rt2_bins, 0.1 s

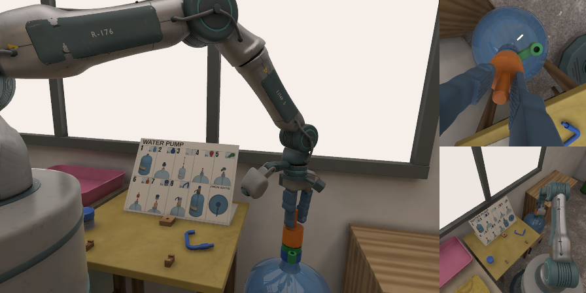R 554 -417 106, 1 0 -100, -79 61 -1, 26. Base. Camera -159 -501 465, 90 39 -21, 41 -91 3

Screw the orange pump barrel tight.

0 128 126 128 127 129 171 182 128 128 128
